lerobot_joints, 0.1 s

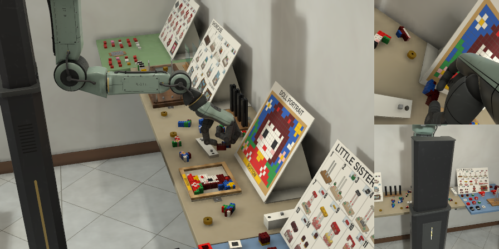R joints 14 -11 98 -11 -50 9, 488 -123 57, -2 -11 -99, 94 -35 2, 14, tips 22 33 129, 23 78 131, 8 54 76, -13 52 67. Torso joints 810. Base. Camera -58 -1732 940, 23 87 -43, 96 -28 -5
{"j1.pos": 14.2, "j2.pos": -10.8, "j3.pos": 98.2, "j4.pos": -11.5, "j5.pos": -50.4, "j6.pos": 8.6, "grip.pos": 12, "thumb_x.pos": 22.3, "thumb_y.pos": 33.0, "thumb_z.pos": 129.2, "index_x.pos": 23.2, "index_y.pos": 77.7, "index_z.pos": 131.0, "middle_x.pos": 8.4, "middle_y.pos": 54.1, "middle_z.pos": 75.7, "ring_x.pos": -13.4, "ring_y.pos": 51.7, "ring_z.pos": 67.3, "t1.pos": 809.7, "forward.pos": 0.0, "left.pos": 0.0, "turn_left.pos": 0.0}

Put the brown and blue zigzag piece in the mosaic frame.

{"j1.pos": 12.5, "j2.pos": -10.2, "j3.pos": 97.8, "j4.pos": -22.7, "j5.pos": -55.2, "j6.pos": 27.3, "grip.pos": 0, "thumb_x.pos": 22.3, "thumb_y.pos": 37.9, "thumb_z.pos": 127.4, "index_x.pos": 24.3, "index_y.pos": 70.8, "index_z.pos": 128.3, "middle_x.pos": 8.4, "middle_y.pos": 53.3, "middle_z.pos": 76.4, "ring_x.pos": -13.4, "ring_y.pos": 51.8, "ring_z.pos": 67.2, "t1.pos": 809.7, "forward.pos": 0.1, "left.pos": 0.0, "turn_left.pos": 0.0}
